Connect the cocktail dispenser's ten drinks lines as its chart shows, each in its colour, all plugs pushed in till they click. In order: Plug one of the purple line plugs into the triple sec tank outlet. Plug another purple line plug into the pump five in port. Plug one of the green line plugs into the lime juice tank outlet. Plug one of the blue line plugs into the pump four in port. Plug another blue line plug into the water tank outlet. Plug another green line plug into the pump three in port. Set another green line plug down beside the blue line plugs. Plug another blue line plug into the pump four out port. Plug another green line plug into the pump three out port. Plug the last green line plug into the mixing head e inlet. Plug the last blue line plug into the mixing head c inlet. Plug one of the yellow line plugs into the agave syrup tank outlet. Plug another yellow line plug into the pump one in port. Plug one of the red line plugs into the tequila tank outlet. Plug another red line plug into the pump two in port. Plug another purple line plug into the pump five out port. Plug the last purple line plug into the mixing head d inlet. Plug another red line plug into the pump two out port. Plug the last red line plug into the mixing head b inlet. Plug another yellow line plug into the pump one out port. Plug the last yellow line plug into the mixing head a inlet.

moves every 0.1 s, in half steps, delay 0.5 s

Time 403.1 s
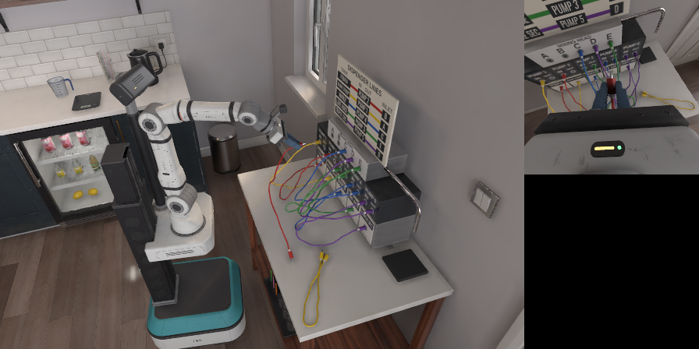C539 R526702536574567506508500400015e393673550

R536586574496494514500
R543586569495498516500
R548586565494502518500
R549584563495504520500
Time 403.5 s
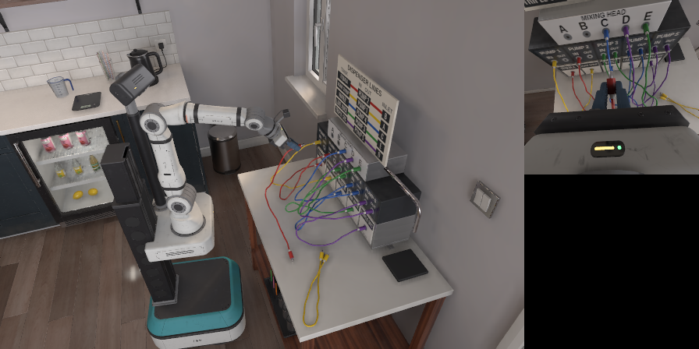C539 R528717555568571518525500403015e394673549

R556584560494502522500
R561580554495502520500
R570578543496500514500
R574574531
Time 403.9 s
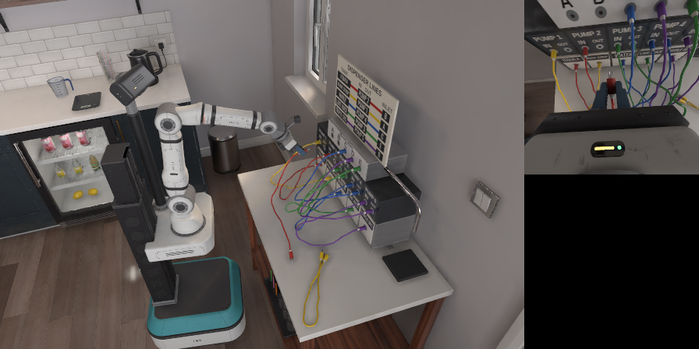C539 R535735570560578518529500404015e407673550

R570560522
R557540517
R536518509
hold
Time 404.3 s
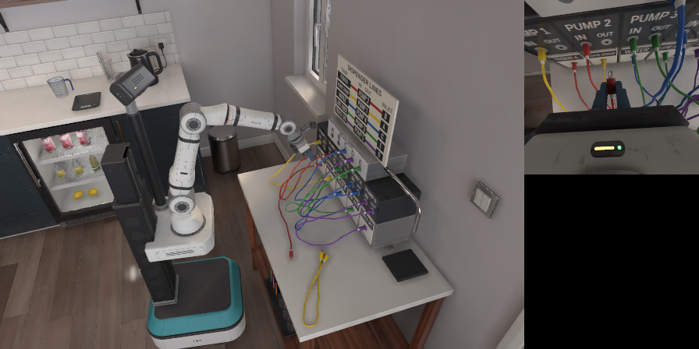C539 R547752581548587514527500404015e427677555

R504498500
R500498500
hold
hold
